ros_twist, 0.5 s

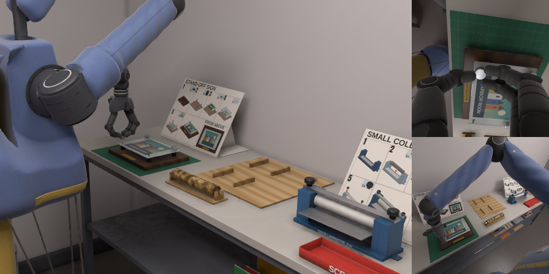R 605 300 78, 0 0 -100, 100 0 0, 12, tips 0 -20 159, 15 16 160, -15 13 160. Camera -678 -1639 766, 64 71 -29, 74 -67 1

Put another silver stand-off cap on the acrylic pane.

twist: {linear: {x: 0.001, y: -0.005, z: -0.003}, angular: {x: 0.00, y: 0.00, z: 0.00}}
gripper: {position: 0.000}
thumb: {thumb_x: 0.000, thumb_y: 0.000, thumb_z: 0.000}
index: {index_x: 0.000, index_y: 0.000, index_z: 0.000}
middle: {middle_x: 0.000, middle_y: 0.000, middle_z: 0.000}
